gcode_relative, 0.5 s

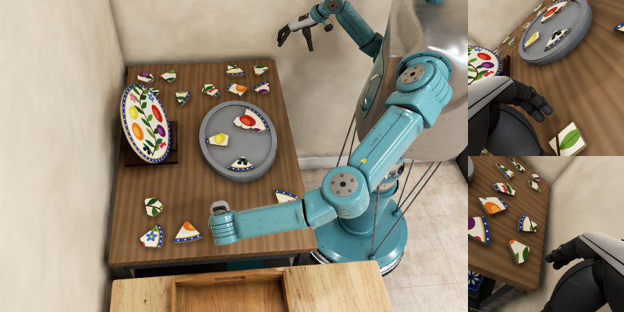R 399 -290 118, 0 0 -100, 100 0 0, 96, tips 15 -12 123, 21 106 124, 4 106 125. L 465 487 46, 0 -1 -100, -48 88 -1, 62, tips 15 -8 125, 24 -85 125, 7 -86 126. Base. Camera 300 1051 1107, 15 -61 -78, -97 -26 2

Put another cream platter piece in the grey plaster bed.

T2 G91 G1 X0.6 Y0.7 Z-20.6 A0.0 B0.0 C0.0 S55.3
T2 M100 (thumb) -0.1 -4.3 0.0
T2 M100 (index) 0.0 5.2 0.0
T2 M100 (middle) 0.0 5.2 0.0
